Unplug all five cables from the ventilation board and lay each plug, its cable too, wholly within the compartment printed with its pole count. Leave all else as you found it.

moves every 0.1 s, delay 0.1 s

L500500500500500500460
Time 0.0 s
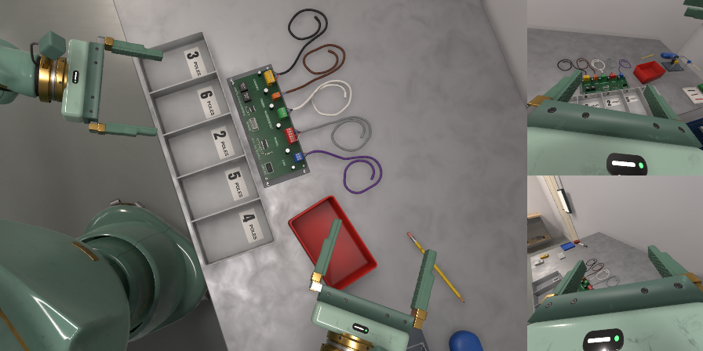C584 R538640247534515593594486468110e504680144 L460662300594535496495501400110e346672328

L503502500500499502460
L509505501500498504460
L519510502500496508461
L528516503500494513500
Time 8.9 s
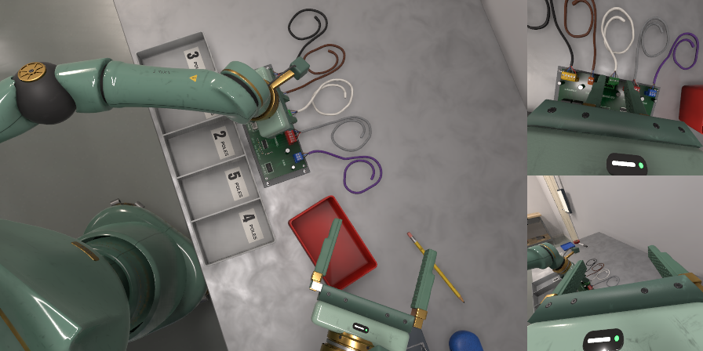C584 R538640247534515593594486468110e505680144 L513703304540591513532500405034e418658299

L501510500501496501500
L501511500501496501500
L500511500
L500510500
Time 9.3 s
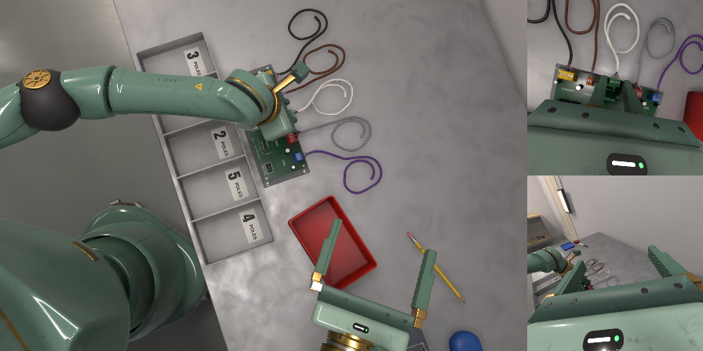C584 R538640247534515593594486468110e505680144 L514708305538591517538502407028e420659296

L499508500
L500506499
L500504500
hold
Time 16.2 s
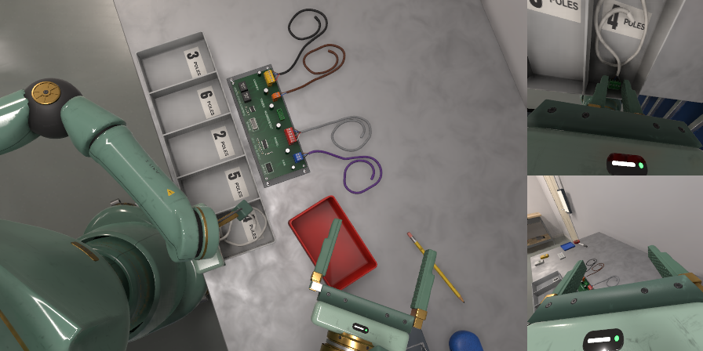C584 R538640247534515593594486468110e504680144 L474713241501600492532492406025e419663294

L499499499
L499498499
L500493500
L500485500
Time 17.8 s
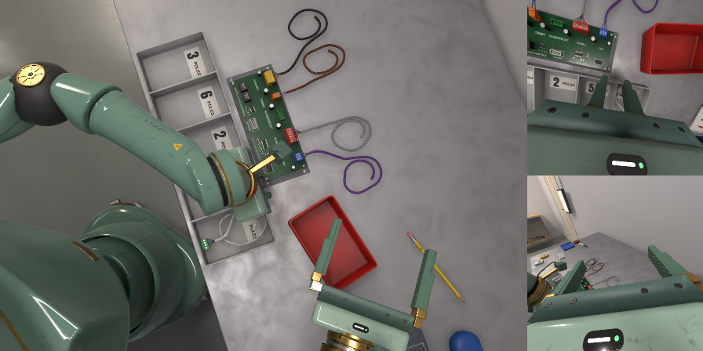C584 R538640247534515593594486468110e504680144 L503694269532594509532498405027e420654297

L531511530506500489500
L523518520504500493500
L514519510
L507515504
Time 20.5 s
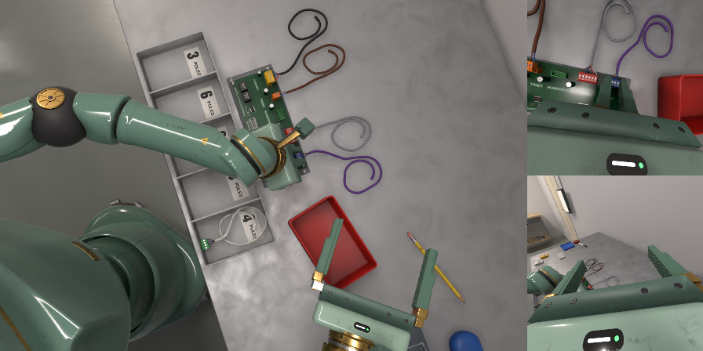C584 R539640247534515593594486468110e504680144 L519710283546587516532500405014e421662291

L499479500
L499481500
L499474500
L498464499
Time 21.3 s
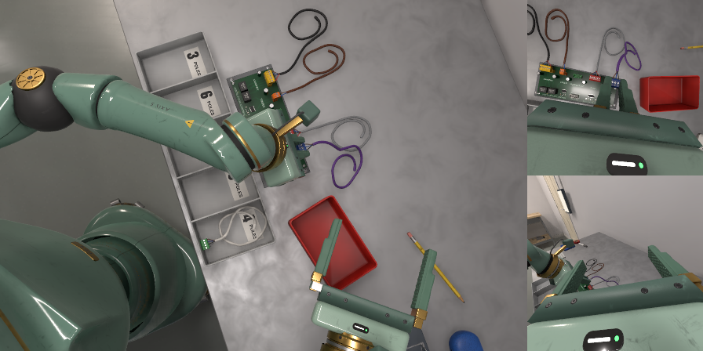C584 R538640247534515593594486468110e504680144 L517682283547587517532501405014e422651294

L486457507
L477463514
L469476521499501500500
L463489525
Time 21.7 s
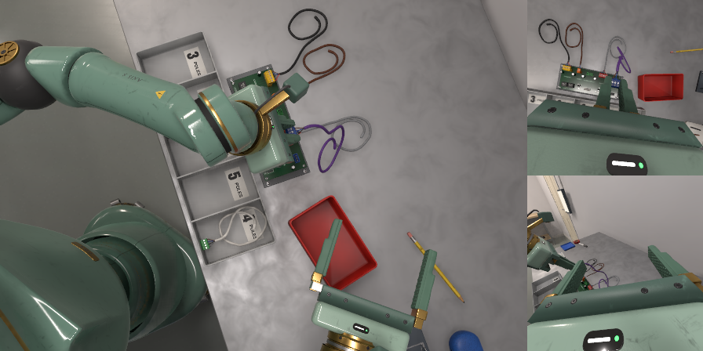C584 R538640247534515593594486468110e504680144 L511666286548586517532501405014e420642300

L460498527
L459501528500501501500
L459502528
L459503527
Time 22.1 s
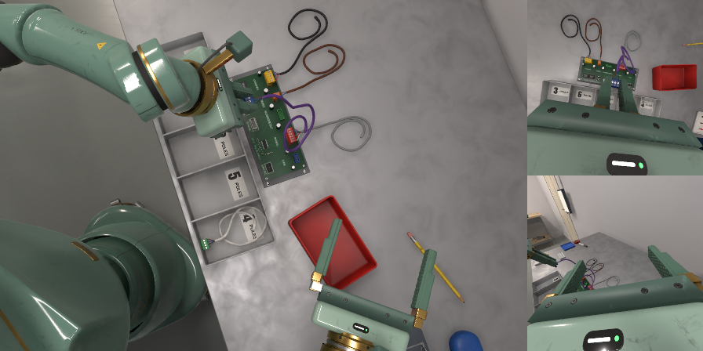C584 R538640247534515593594486468110e504680144 L495664297548586516531500405014e406644316

L459503527500501501500
L460502528
L460502528
L459502527
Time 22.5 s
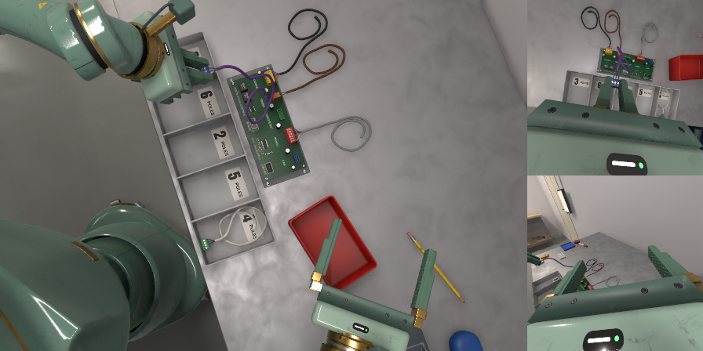C584 R538640247534515593594486468110e504680144 L476664311548586515529500404014e389647327

L459502527499501501500
L460502528
L460502528500501501500
L460503527
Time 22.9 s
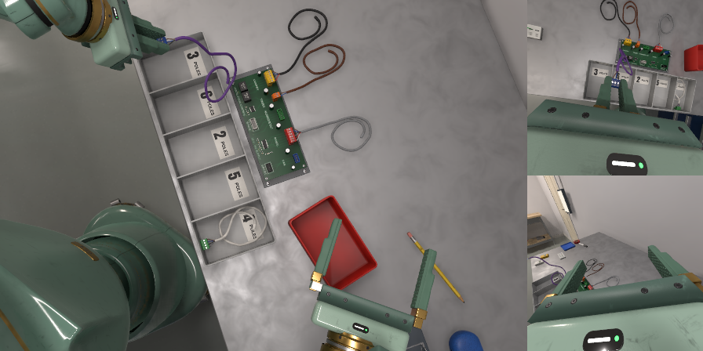C584 R538640247534515593594486468110e504680144 L458665323548586514528500404014e371649333

L464502524
L470502520500501500500
L479501514
L487501508
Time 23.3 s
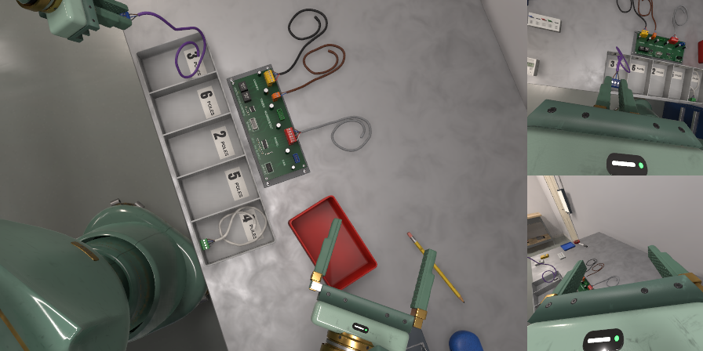C584 R538640247534515593594486468110e504680144 L445665333548586514527500404014e354651334

L494500504
hold
hold
hold
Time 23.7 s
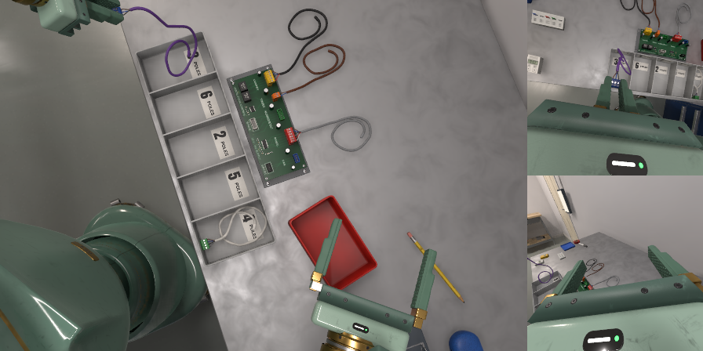C584 R538640247534515593594486468110e504680144 L442665335548587514527500404014e350651334

hold
hold
hold
hold
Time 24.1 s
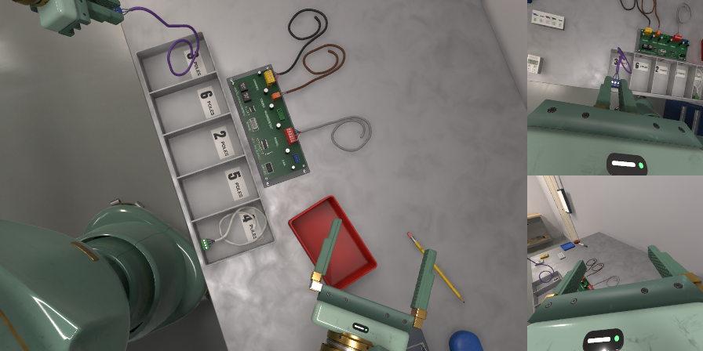C584 R538640247534515593594486468110e504680144 L442665335548587514527500404014e350651334

hold
hold
hold
hold
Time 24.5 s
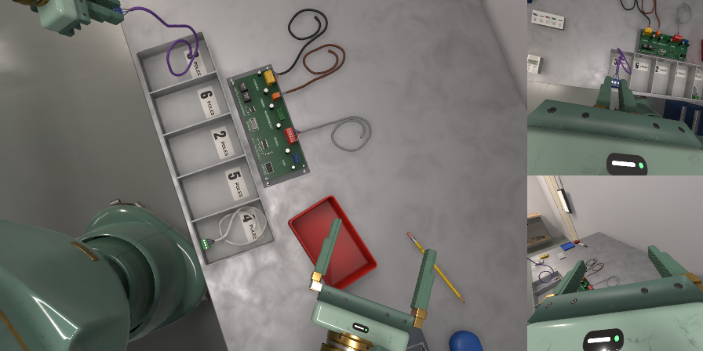C584 R538640247534515593594486468110e504680144 L442665335548587514527500404014e350651334

L499505500
L499513500
L498523500
L497531499500499500500
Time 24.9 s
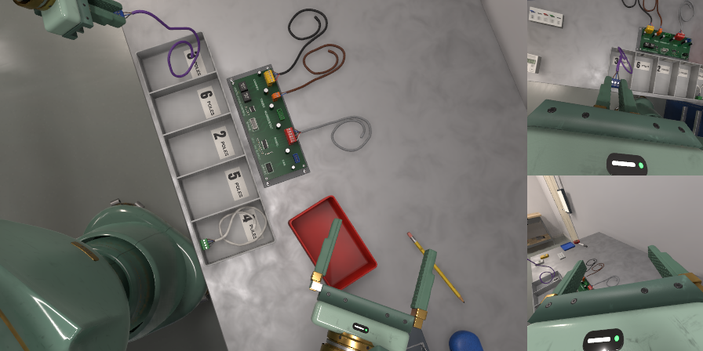C584 R538640247534515593594486468110e504680144 L442670335548587514527500404014e350653334

L495534496500499502500
L494533492499499505500
L493531489498499506500
L494530488498499506500
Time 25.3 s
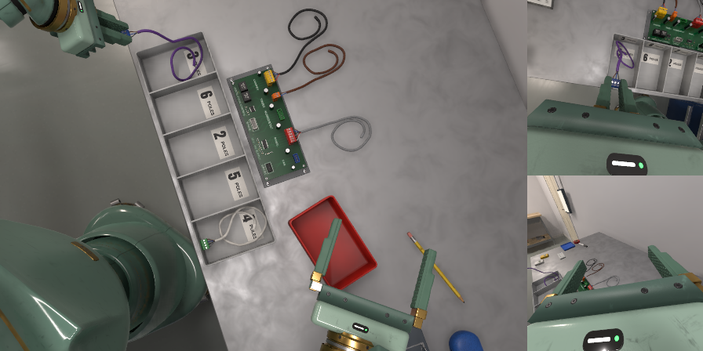C584 R538640247534515593594486468110e504680144 L440684333544589513528500404014e347661332

L497529485498499507500
L500526481497500509500
L504523481496499510500
L508520484496499512500
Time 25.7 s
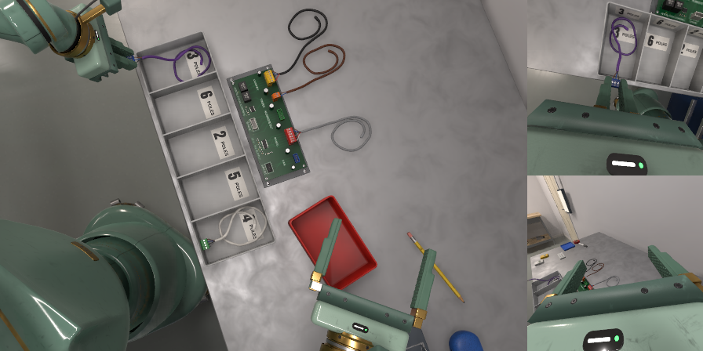C584 R538640247534515593594486468110e504680144 L439697326533594510529500404014e350664331

L511515494495499514500
L512510505495498515500
L511510508496498512500
L508512507497499508500
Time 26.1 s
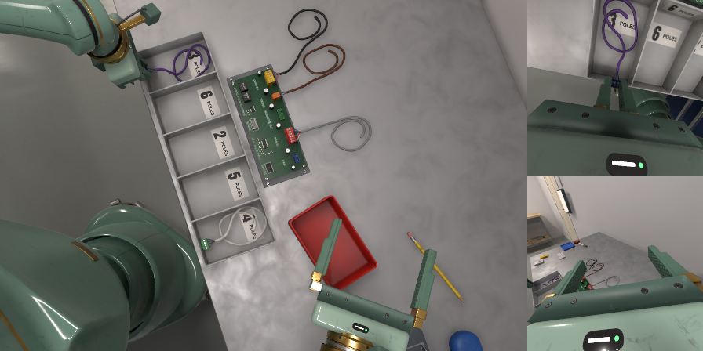C584 R538640247534515593594486468110e504680144 L444703325512599504532500405014e364662331

L503515504499500504500
L500516501
L500515500
L500512500
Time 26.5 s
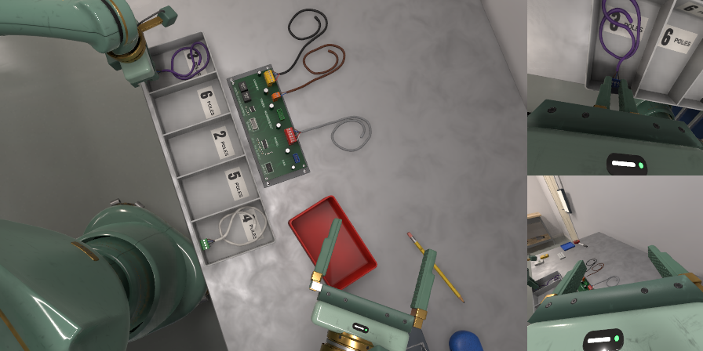C584 R538640247534515593594486468110e504680144 L445710326506600502532500405014e369664330

L500507500
hold
hold
hold
L500500499500500500513
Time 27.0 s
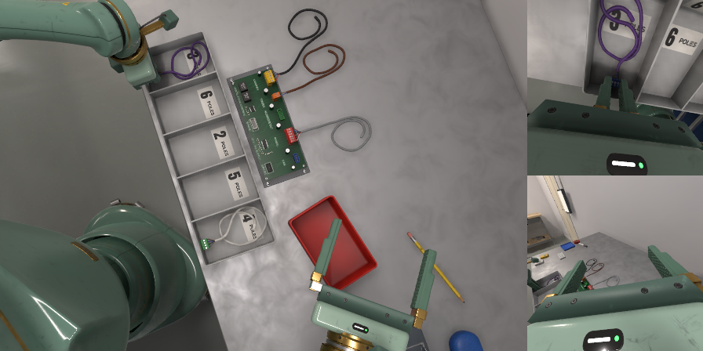C584 R538640247534515593594486468110e504680144 L445713327507600503532500405014e369666329

hold
hold
hold
L499496500
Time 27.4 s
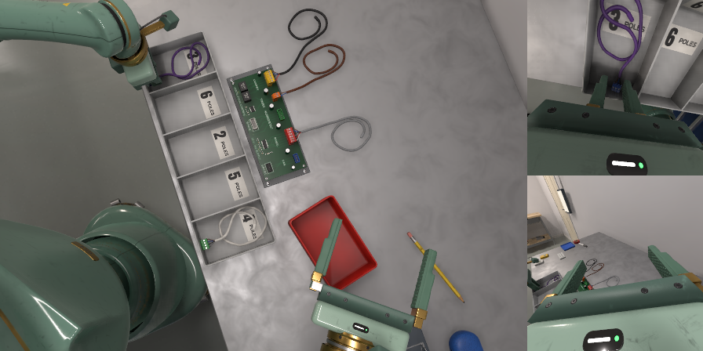C584 R538640247534515593594486468110e504680144 L445713326507600502532500405027e369666329

L499491500
L500483500
L500474500
L503468500500500500495e506483504
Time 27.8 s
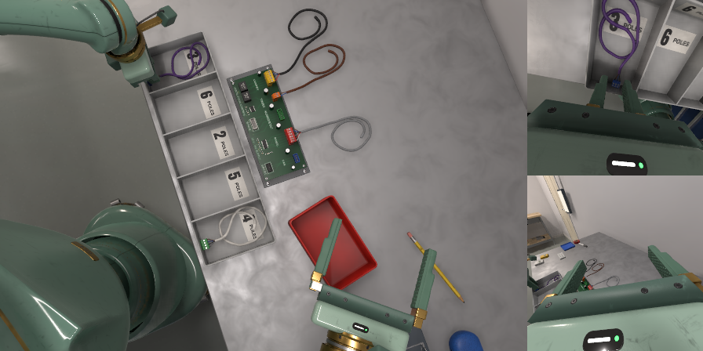C584 R538640247534515593594486468110e504680144 L445709326507600502532500405027e369664330

L508468498
L519475496500500498500
L534484493502500495500
L545493491503500493500
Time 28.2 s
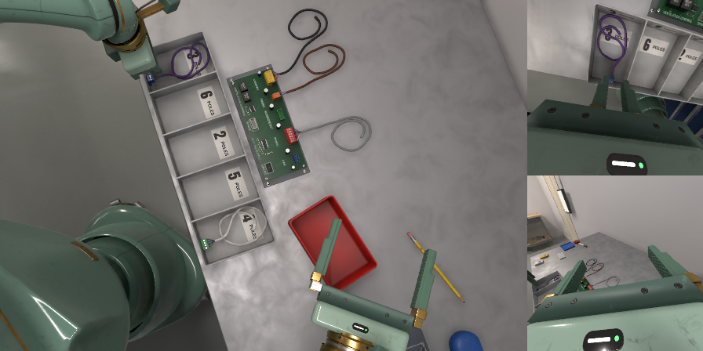C584 R538640247534515593594486468110e504680144 L451695325509600503532500405022e373656331

L550497490503500492500
L551500490503500492500
L551501490503500492500
L551501489503500492500
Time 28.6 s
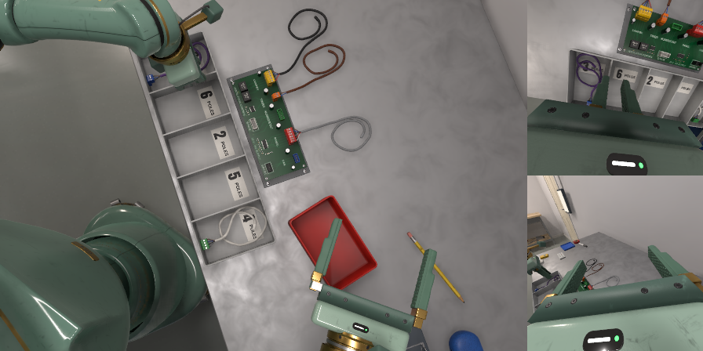C584 R538640247534515593594486468110e504680144 L473694321519598507532500405022e389657325

L551501489503500492500
L550501490503500491500
L549502491504500490500
L542508493503500492500
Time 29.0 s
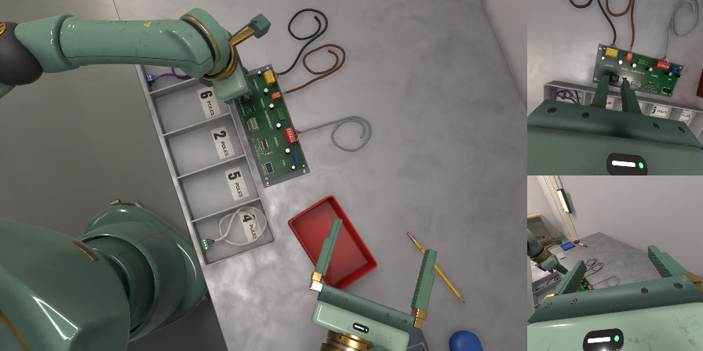C584 R538640247534515593594486468110e504680144 L493695316528595509532500405022e405658314

L531516497
L519519500
L510516501
L504511501
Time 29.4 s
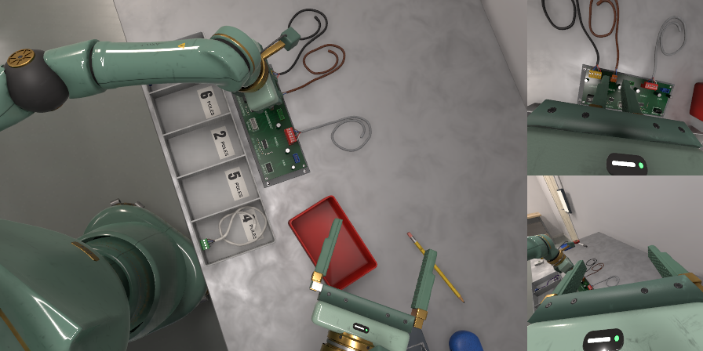C584 R538640247534515593594486468110e504680144 L507701314534593511532499405022e415657303

L501505501501500499500
L500501500501500499500
hold
hold
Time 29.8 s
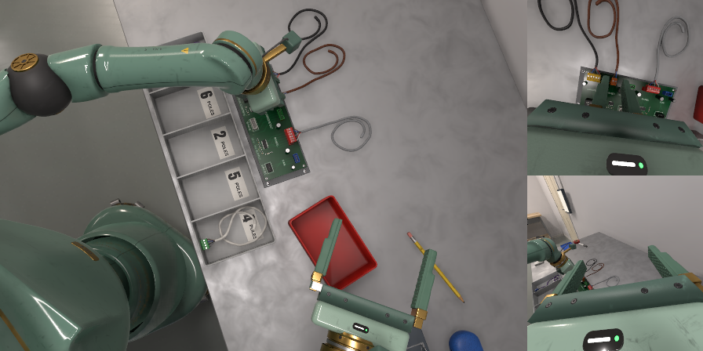C584 R538640247534515593594486468110e504680144 L508703315535593512532500405022e416658302

hold
L500504500
L499509499
L499512498
L500513499
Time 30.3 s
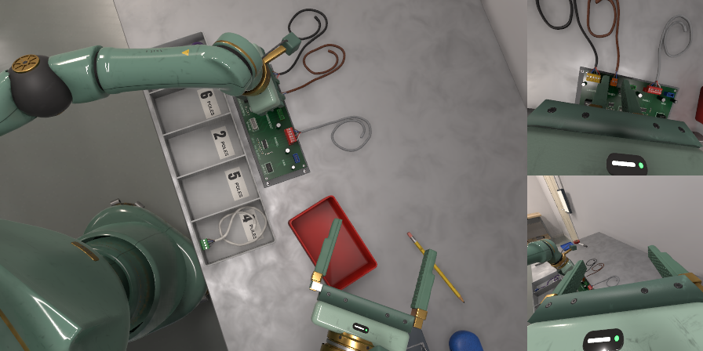C584 R538640247534515593594486468110e504680144 L508705315535593512532500405022e416659302

L500512499
L499509500
L499504500
hold
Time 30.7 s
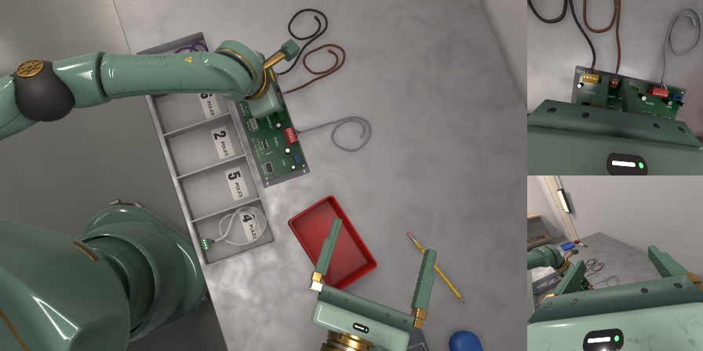C584 R538640247534515593594486468110e504680144 L508710314535593512532500405022e416661301

L500500500500500500478
hold
hold
L500499499
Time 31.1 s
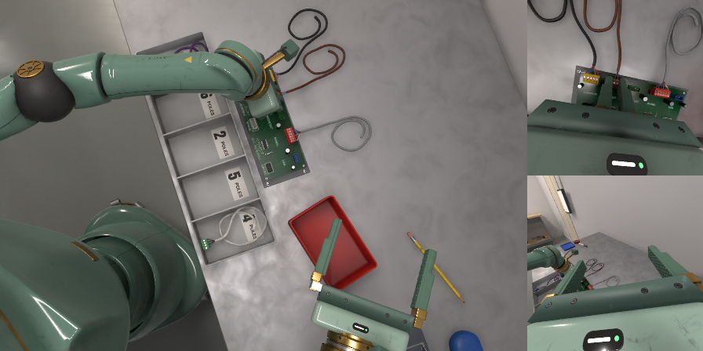C584 R538640247534515593594486468110e504680144 L508711315535593512532500405011e416661300

hold
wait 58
L500496499
L500492499
L500488499
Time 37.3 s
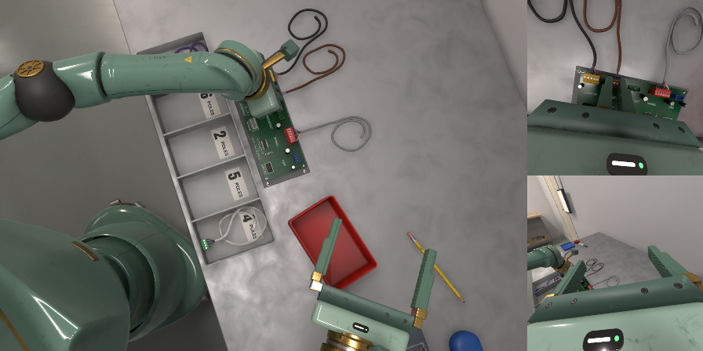C584 R538640247534515593594486468110e504680144 L508711315535593512532500405010e416662301

L500483500
L499478500
L498482500
L499477501
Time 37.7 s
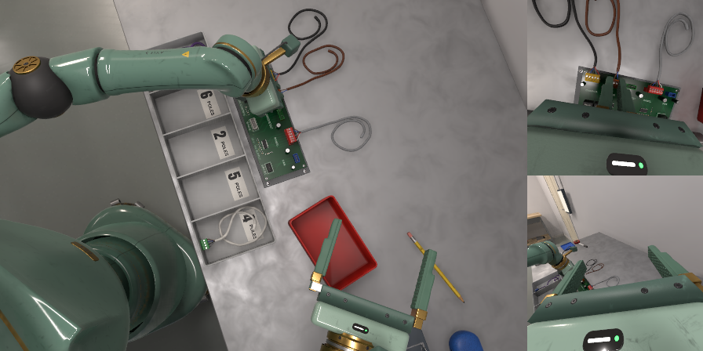C584 R538640246534515593594486468110e504680144 L508705314536593512532500405009e416659302

L498467501
L497458499
L496455499
L495454498
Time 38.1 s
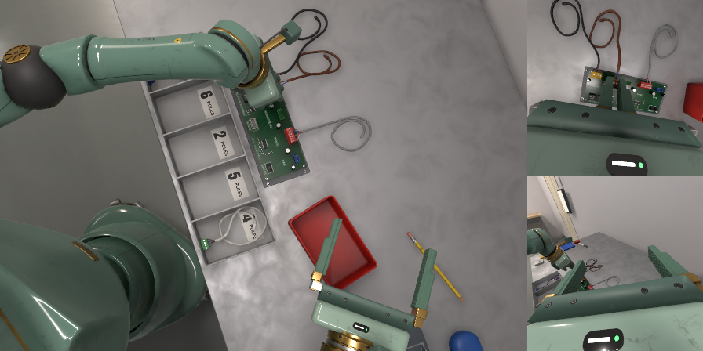C584 R538640247534515593594486468110e504680144 L507692314536593512532500405009e415654304

L493454496
L486459489500499500500e492481512
L478467481499497500500
L470479475499496501500
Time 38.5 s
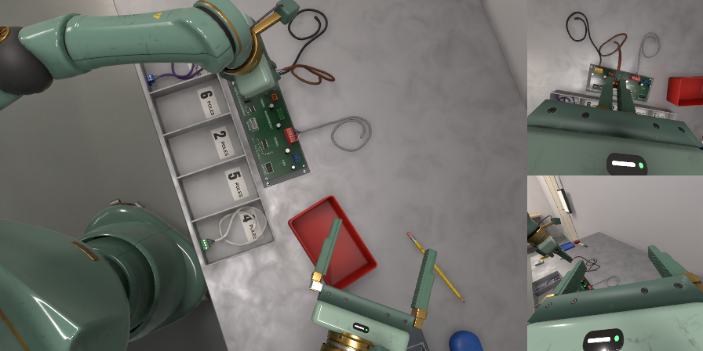C584 R538640247534515593594486468110e504680144 L504674313536593512532500405009e414645308

L466490471499496501500
L464498468499496502500
L463501468499496502500
L463502468499496502500
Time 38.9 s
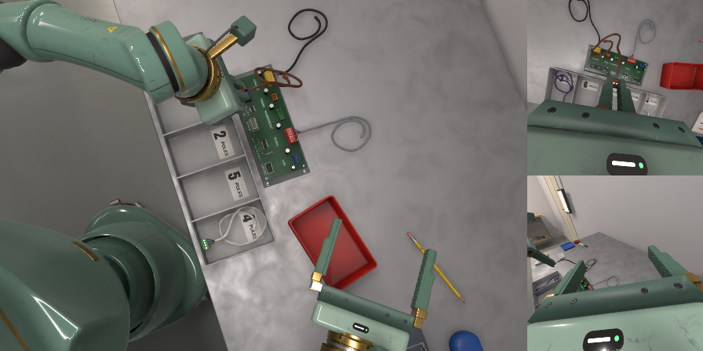C584 R538640247534515593594486468110e504680144 L491666302536592515538500408009e406643316

L464502468499496502500
L464501468499496501500
L464501468499496501500
L467501472499497502500
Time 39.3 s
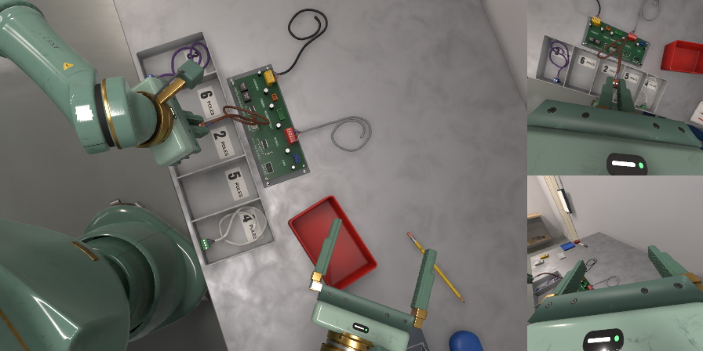C584 R538640247534515593594486468110e504680144 L474667287535592517544500410009e400638321

L473501477499497502500
L481501483
L488501489500499501500
hold
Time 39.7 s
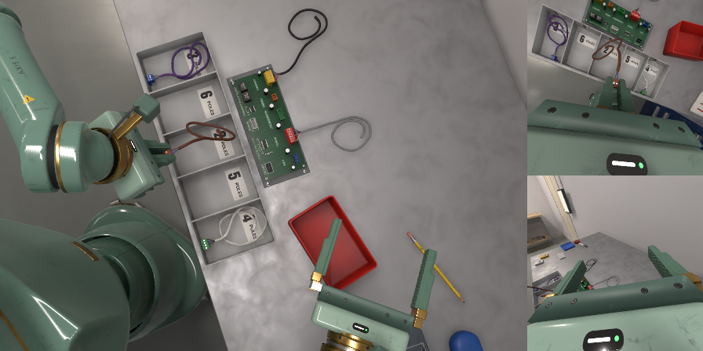C584 R538640247534515593594486468110e505680144 L462667277533593518548500412009e398631322

L499500498
hold
hold
hold
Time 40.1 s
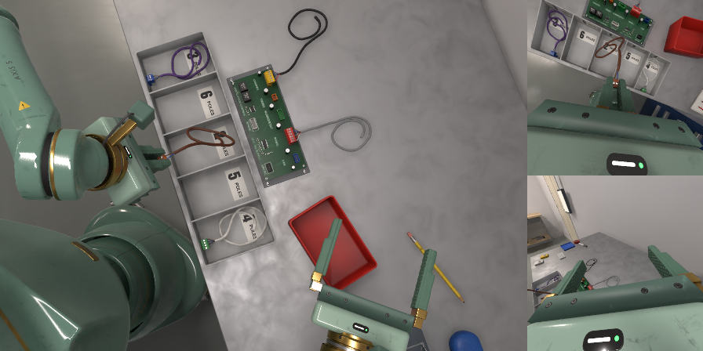C584 R538640247534515593594486468110e505680144 L461668276532593518548500413009e398630322

hold
hold
hold
hold
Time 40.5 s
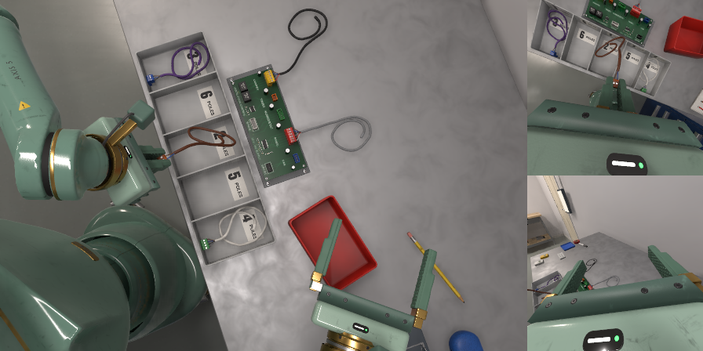C584 R538640247534515593594486468110e505680144 L461668276533593518548500413009e398630322

hold
hold
hold
hold
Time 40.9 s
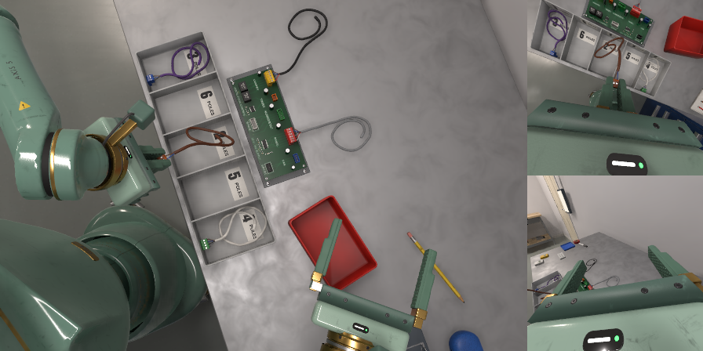C584 R538640247534515593594486468110e505680144 L461668276533593518548500413009e398630322

hold
hold
hold
hold
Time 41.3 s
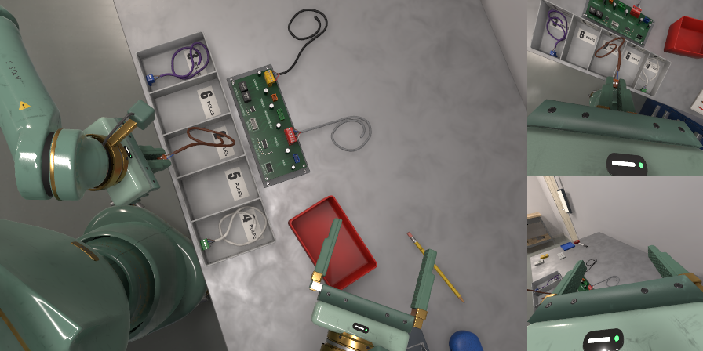C584 R538640247534515593594486468110e505680144 L461668276533593518548500413009e398630322

hold
L499505500
L499513499e501514501
L498523499e500523502
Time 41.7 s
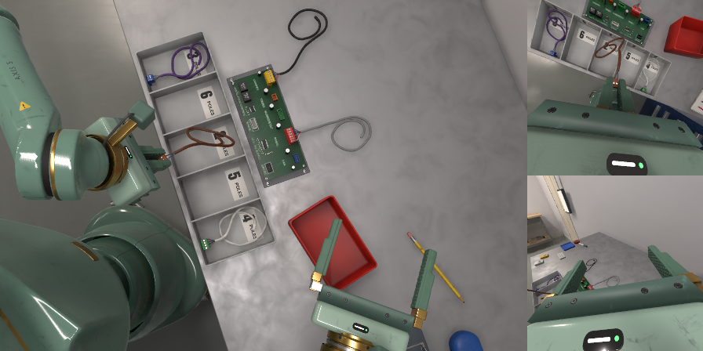C584 R538640247534515593594486468110e505680144 L461669276532593518548500413009e398631322

L497532500
L495534502499501502500
L492533504498502504500
L490531505497503505500
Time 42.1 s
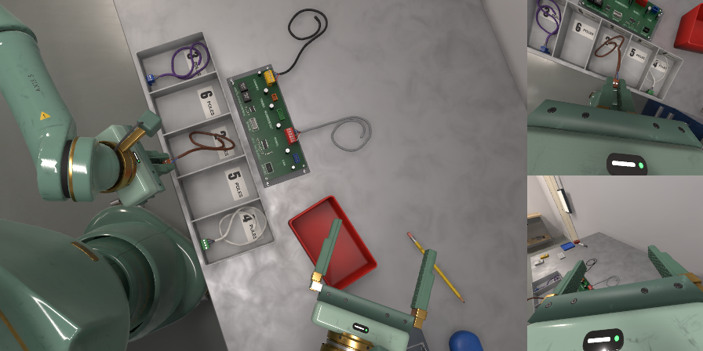C584 R538640247534515593594486468110e504680144 L460681276531593517548500412009e397642323

L489530507497504506500
L489527512496503507500e485526504
L490524516495503509500
L494521517495504510500
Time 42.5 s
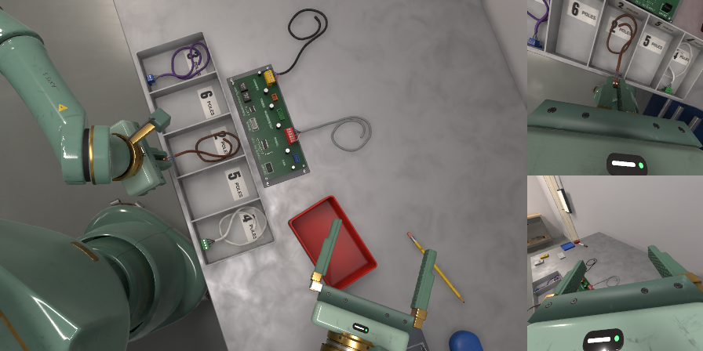C584 R538640247534515593594486468110e504680144 L455695280523597511543500410009e391654325

L498518515495505511500
L506513508495505513500
L513509502495505513500
L513510499496504510500
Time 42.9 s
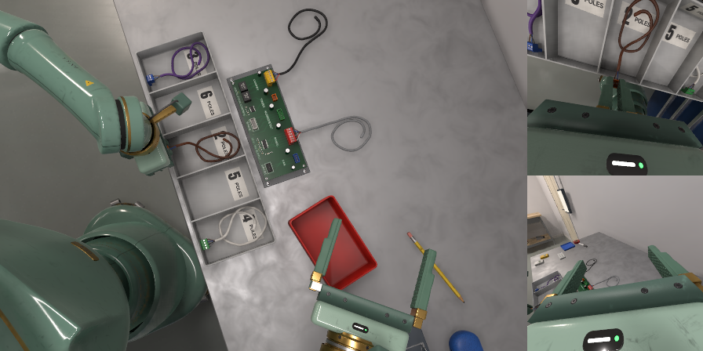C584 R538640247534515593594486468110e504680144 L455703286506600502537500407009e391658324

L509513498497503507500
L504515499
L501517500500501501500
L500516500
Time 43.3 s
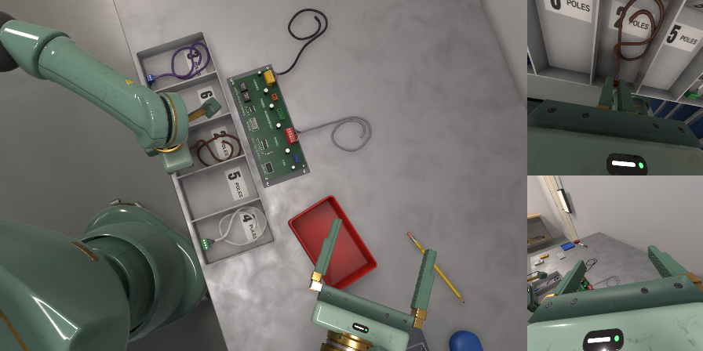C584 R538640247534515593594486468110e504680144 L459708286493600498533500406009e397660319

L500512499
L500506499
hold
L500500500
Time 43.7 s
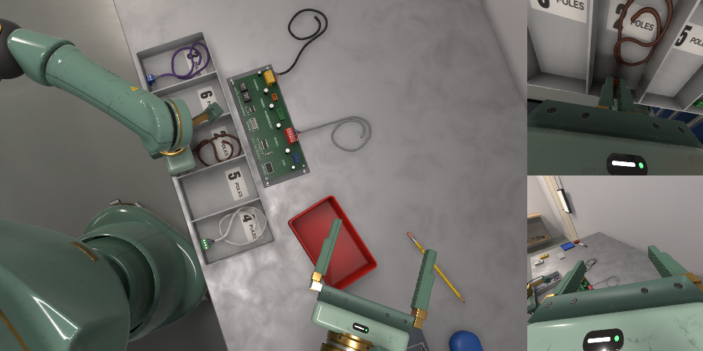C584 R538640247534515593594486468110e504680144 L459714285493600498532500405009e397663318

hold
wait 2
L500499500500500500513
hold
hold
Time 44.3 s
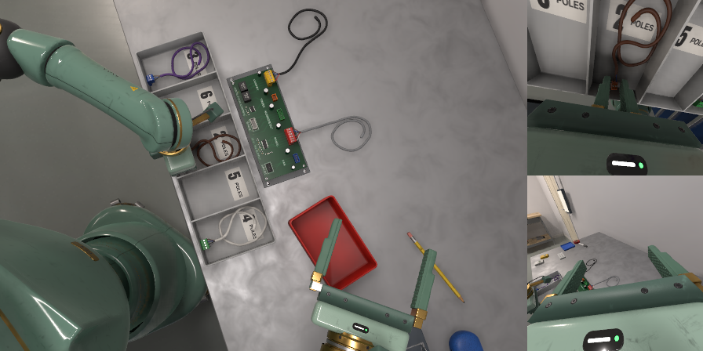C584 R538640247534515593594486468110e504680144 L459714285493600498532500405022e397663318

hold
L499497500
L499491500
L500482500
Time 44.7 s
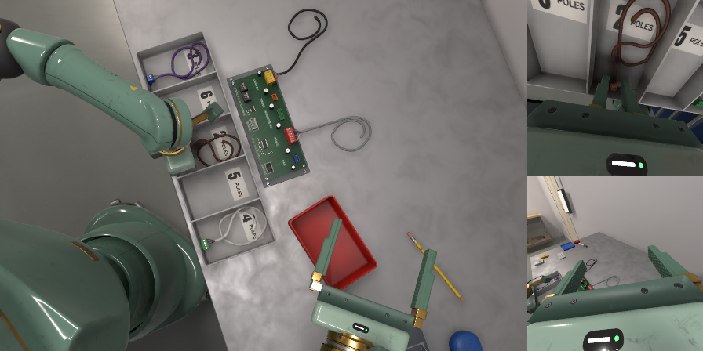C584 R538640247534515593594486468110e504680144 L459713286493600498532500405022e397663318

L500473500
L503468500500500499520
L509468501
L522475503502500495500
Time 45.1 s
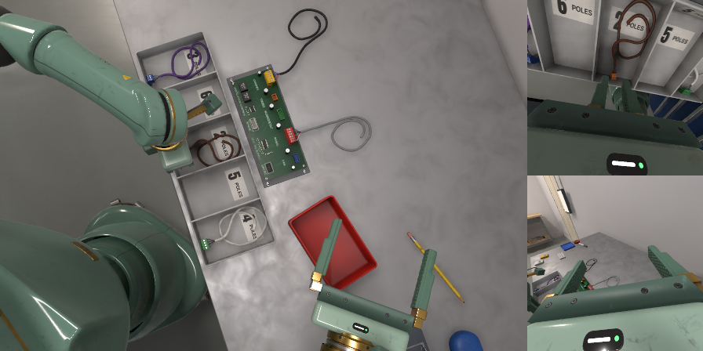C584 R538640247534515593594486468110e504680144 L460701286494600498533500405039e398655320

L538485506504500489500e515502489
L548493508505500486500e518513483
L553498509505500485500
L555499509506500484500
